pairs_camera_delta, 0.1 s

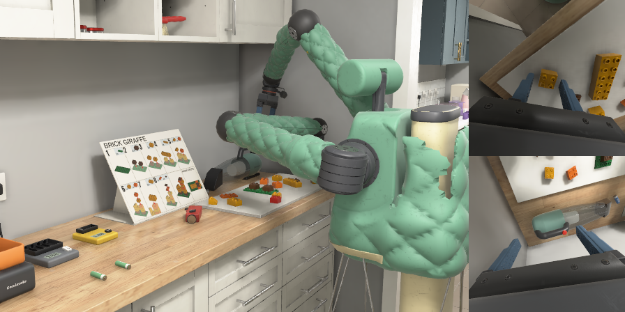R 133 -155 2642, -17 98 12, -52 1 -86, 110. L 345 87 2521, -1 98 18, -99 2 -17, 50. Camera 576, 0 -98 -18

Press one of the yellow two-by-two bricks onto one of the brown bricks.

R: position x=+0 y=+0 z=+0 rotation rx=+0.0 ry=+0.0 rz=-0.1 | L: position x=-1 y=+10 z=+1 rotation rx=+0.0 ry=+0.0 rz=+0.0
